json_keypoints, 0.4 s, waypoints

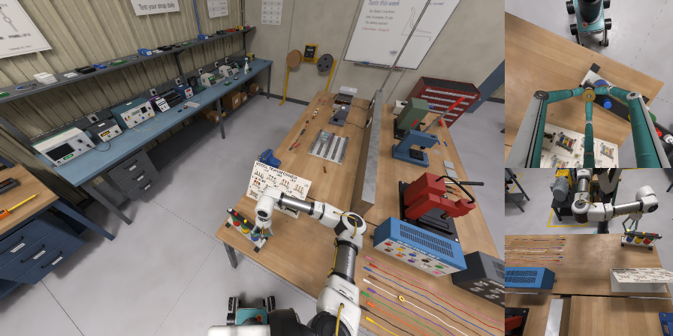R 442 -68 177, 0 0 -100, 61 79 0, 24, tips 0 -18 200, 16 9 200, -16 10 200. Base. Camera 57 -9 1136, 68 -1 -73, -2 -100 0
{"arm": {"points": [442.0, -68.2, 297.2, 428.5, -85.3, 177.1, 455.4, -50.6, 177.2], "thumb": [0.0, -17.7, 200.0], "index": [16.0, 9.3, 199.9], "middle": [-16.3, 9.7, 199.8]}, "base": [0.0, 0.0, 0.000]}

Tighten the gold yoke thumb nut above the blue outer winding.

{"arm": {"points": [441.6, -67.9, 297.0, 430.5, -75.4, 177.0, 452.3, -59.4, 177.0], "thumb": [0.0, -8.0, 195.5], "index": [3.2, 1.7, 194.5], "middle": [-3.6, 2.1, 194.4]}, "base": [0.0, 0.1, 0.000]}
